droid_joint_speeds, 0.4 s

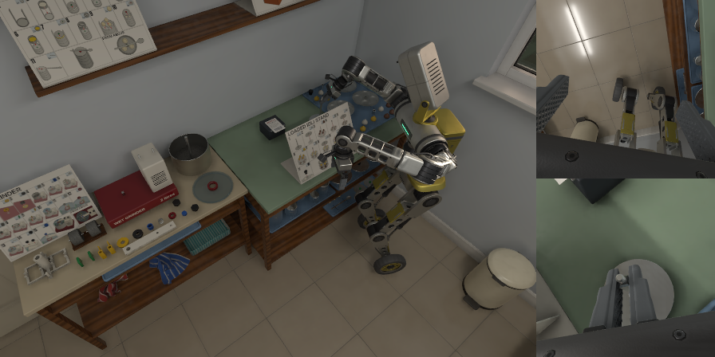R joints 124 11 117 117 -72 -70 49, 365 -511 966, 65 -1 -76, -3 -100 -1, 9. L joints 132 34 -117 74 -57 98 -146, 490 231 1166, 0 0 -100, 0 -100 0, 110. Torso joints 403. Base. Camera 839 1038 2154, -6 -64 -76, -99 12 -3

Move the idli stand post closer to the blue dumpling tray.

[-0.06, 0.05, 0.09, 0.01, 0.09, 0.02, -0.11, 1.00, 0.00, 0.00, 0.00, 0.00, 0.00, 0.00, 0.00, 0.00, -0.001, 0.000, 0.000, 0.000]
